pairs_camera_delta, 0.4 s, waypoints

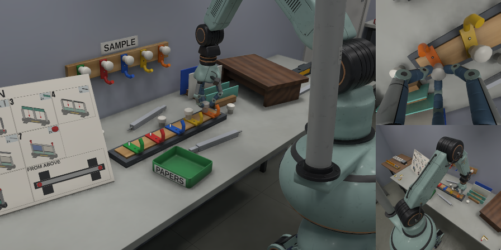R 64 -83 1431, -3 89 46, -98 -13 17, 25, tips 0 -21 146, 19 9 146, -17 10 146. Base. Camera 662, 4 -88 -47

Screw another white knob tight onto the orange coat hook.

position x=-1 y=+0 z=+0 rotation rx=-1.5 ry=+46.8 rz=+24.0 grip=-14 thumb thumb_x=+0 thumb_y=+18 thumb_z=-9 index index_x=-22 index_y=-10 index_z=-12 middle middle_x=+21 middle_y=-12 middle_z=-13 | base forward=+0 left=+0 turn_left=+0.0
